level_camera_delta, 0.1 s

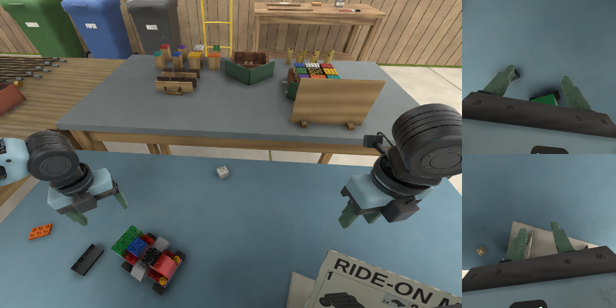R 252 376 187, 0 100 0, 98 0 17, 45. L -323 470 253, 0 100 1, 88 -1 48, 86. Base. Head -7 46. Camera 1297, 0 72 70, 100 0 0

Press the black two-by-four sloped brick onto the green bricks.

R500499500500500500500 L470509446499452499500 E501500
